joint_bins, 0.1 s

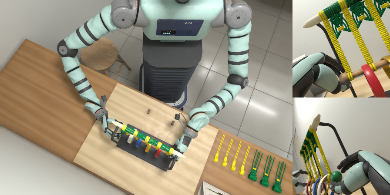R joints 30 68 -56 92 41 48 65, 515 -249 936, 29 95 -8, 88 -23 41, 33, tips 12 17 104, 17 62 106, 4 62 105. L joints 47 22 -40 88 15 -38 71, 617 -23 937, 43 -53 -73, -81 12 -57, 17, tips 13 -24 105, 18 -54 105, 3 -54 105. Torso joints 253. Base. Camera 659 -131 1895, -30 -1 -95, -1 100 0

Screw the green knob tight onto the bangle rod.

128 119 134 113 98 151 99 104 128 128 128 128 128 128 128 128 128 128 128 128 128 128 128 128 8 128 128 128 128 128 128 128 128 128 128 128 128 128
